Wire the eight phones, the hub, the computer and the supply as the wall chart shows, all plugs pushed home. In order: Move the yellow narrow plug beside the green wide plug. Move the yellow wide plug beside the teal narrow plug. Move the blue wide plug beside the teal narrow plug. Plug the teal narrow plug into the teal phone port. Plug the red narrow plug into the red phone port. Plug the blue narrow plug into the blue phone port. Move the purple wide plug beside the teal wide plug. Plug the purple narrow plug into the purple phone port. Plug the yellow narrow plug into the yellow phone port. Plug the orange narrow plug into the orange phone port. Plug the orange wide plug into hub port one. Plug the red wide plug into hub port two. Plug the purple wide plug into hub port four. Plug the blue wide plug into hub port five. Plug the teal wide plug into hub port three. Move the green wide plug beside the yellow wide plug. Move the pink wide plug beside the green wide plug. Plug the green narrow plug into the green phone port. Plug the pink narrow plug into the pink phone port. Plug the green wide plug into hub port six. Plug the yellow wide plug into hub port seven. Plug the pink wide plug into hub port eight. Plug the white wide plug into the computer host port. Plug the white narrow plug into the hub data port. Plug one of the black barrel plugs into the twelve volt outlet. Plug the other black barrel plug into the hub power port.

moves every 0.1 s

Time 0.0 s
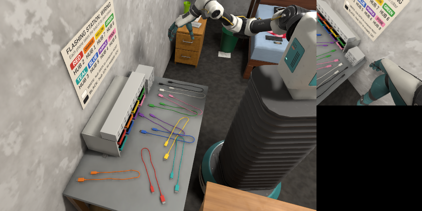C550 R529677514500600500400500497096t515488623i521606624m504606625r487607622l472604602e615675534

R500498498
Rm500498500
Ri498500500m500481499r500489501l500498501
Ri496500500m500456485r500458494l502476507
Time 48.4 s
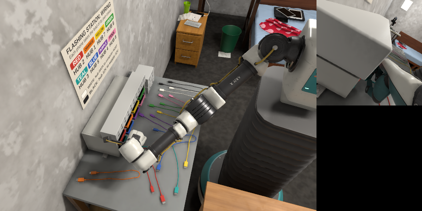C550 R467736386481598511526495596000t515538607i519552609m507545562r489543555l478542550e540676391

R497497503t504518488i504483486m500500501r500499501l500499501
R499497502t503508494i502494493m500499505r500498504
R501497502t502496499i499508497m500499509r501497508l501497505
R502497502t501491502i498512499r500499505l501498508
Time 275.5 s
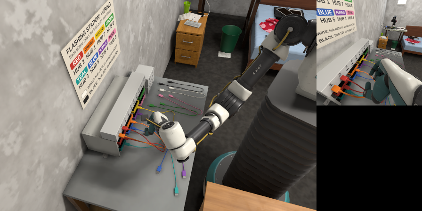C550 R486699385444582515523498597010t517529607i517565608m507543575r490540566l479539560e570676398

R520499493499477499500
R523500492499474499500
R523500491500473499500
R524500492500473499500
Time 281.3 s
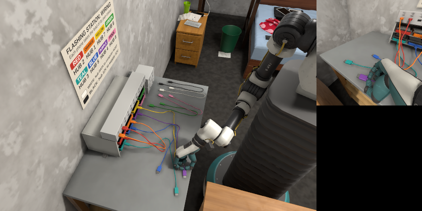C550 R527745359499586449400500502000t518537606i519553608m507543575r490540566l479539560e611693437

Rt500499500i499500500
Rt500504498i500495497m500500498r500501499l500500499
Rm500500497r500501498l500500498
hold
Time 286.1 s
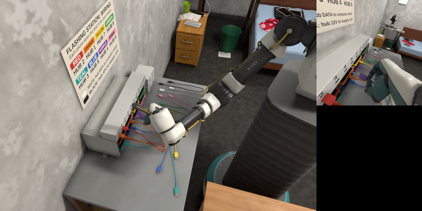C550 R484707401457590512526500597000t517538607i519552609m507545563r489543556l478542550e565677412

hold
hold
R501498501500501500500
hold
R501498500
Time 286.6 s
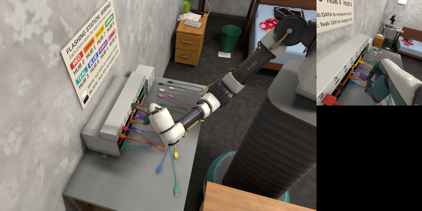C550 R484707401458590512527500596000t517538607i519552609m507545563r489543556l478542550e565677412

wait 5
R502498501
hold
hold
hold
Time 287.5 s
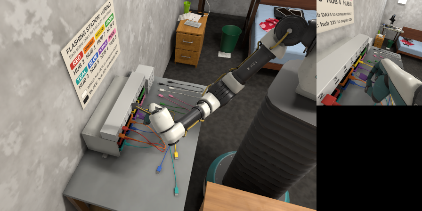C550 R484707402458590512527500596000t517538607i519552609m507545563r489543556l478542550e565677412

R501496496500497500500
R500493492500493499500
R499491486500488499500
R498489482500485499500
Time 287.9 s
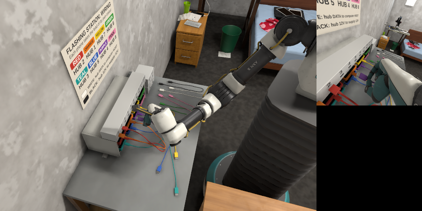C550 R483705398458590508517500598000t517538607i519552609m507545563r489543556l478542550e565677412

R497488479500484498500
R496487478500483498500
R497487479500482498500
R497487479500482498500
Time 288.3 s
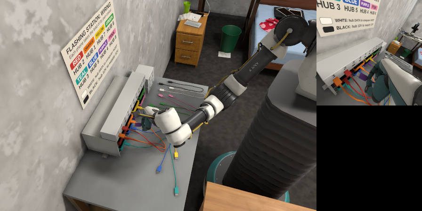C550 R482701389460592498493499600000t517538607i519552609m507545563r489543556l478542550e566677409

R497487479500483499500
R497488479501483499500
R497489481501485499500
R497490484500487499500
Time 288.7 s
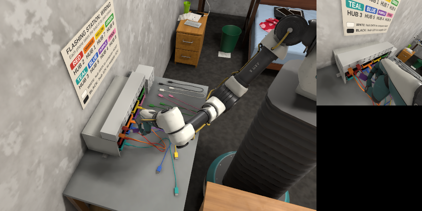C550 R480696379464593489467498594000t517538607i519552609m507545563r489543556l478542550e567677406

R499492488500490499500
R500494492500493499500
hold
R501497499
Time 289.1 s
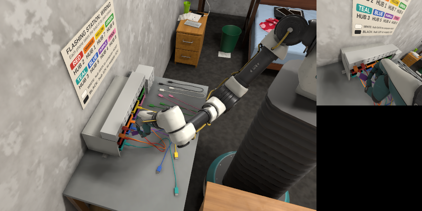C550 R479695376466593486459499591000t517538607i519552609m507545563r489543556l478542550e567677405

hold
hold
hold
hold
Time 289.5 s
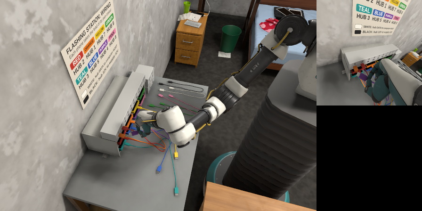C550 R479695376466593486459499591000t517538607i519552609m507545563r489543556l478542550e567677405

hold
B500500491
B500501475
B501501460
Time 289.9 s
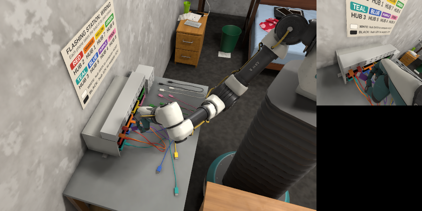C550 R478695381466593487462499593000t517538607i519552609m507545563r489543556l478542550e567677408

B501501454
B500501459
B500501472
hold
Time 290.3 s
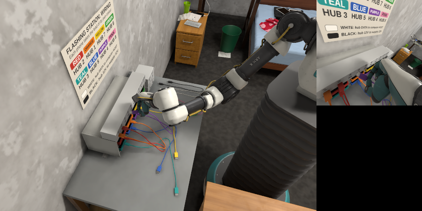C550 R478695402465593491474499596000t517538607i519552609m507545563r489543556l478542550e569677417

hold
hold
hold
hold
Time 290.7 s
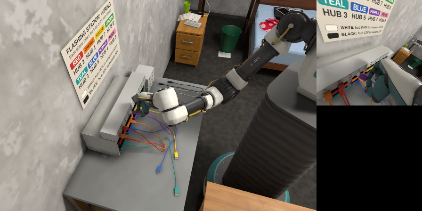C550 R478695402465593491473499596000t517538607i519552609m507545563r489543556l478542550e569677417

hold
hold
hold
hold
R502500500500503500500
